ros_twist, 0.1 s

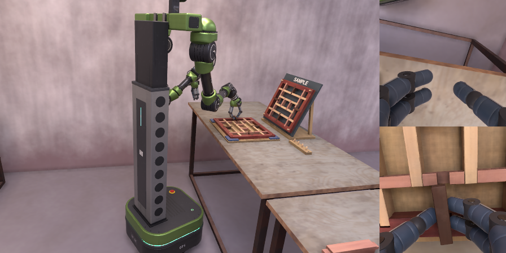R 616 -9 39, 4 -6 -100, -92 38 -6, 9, tips 0 -13 145, 12 12 146, -12 13 146. L 440 287 144, 14 3 -99, 28 96 6, 23, tips 0 21 145, 12 -20 147, -12 -19 146. Base. Camera -869 -1398 677, 57 75 -34, 81 -59 5

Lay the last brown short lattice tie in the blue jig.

right_twist: {linear: {x: -0.005, y: -0.010, z: 0.005}, angular: {x: 0.00, y: 0.00, z: 0.00}}
right_gripper: {position: 0.000}
right_thumb: {thumb_x: 0.000, thumb_y: 0.000, thumb_z: 0.000}
right_index: {index_x: 0.000, index_y: 0.000, index_z: 0.000}
right_middle: {middle_x: 0.000, middle_y: 0.000, middle_z: 0.000}
left_twist: {linear: {x: 0.000, y: 0.000, z: 0.000}, angular: {x: 0.00, y: 0.00, z: 0.00}}
left_gripper: {position: 0.023}
left_thumb: {thumb_x: 0.000, thumb_y: 0.000, thumb_z: 0.000}
left_index: {index_x: 0.000, index_y: 0.000, index_z: 0.000}
left_middle: {middle_x: 0.000, middle_y: 0.000, middle_z: 0.000}
cmd_vel: {linear: {x: 0.000, y: 0.000}, angular: {z: 0.00}}
